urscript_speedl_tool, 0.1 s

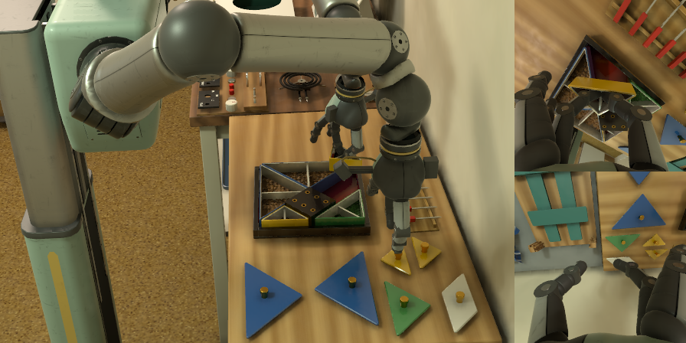R 181 782 1006, 0 100 0, -3 0 100, 40, tips 0 -30 145, 23 100 131, 0 28 146, -23 100 131. L 145 929 1477, -6 99 9, 54 11 -84, 0, tips 0 10 145, 23 -77 145, 0 -5 147, -23 -77 145. Camera 1036, -2 55 84, 100 4 0

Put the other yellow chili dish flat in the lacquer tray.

speedl(in_tool([0.000, 0.000, 0.000, 0.00, 0.00, 0.00]), a=5) # right
rq_move(174) # right
set_thumb([0.000, 0.000, 0.000]) # right
set_index([0.000, 0.000, 0.000]) # right
set_middle([0.000, 0.000, 0.000]) # right
set_ring([0.000, 0.000, 0.000]) # right
speedl(in_tool([-0.109, 0.050, 0.004, -0.03, 0.05, 1.26]), a=5) # left
rq_move(255) # left
set_thumb([0.000, 0.000, 0.000]) # left
set_index([0.000, 0.000, 0.000]) # left
set_middle([0.000, 0.000, 0.000]) # left
set_ring([0.000, 0.000, 0.000]) # left
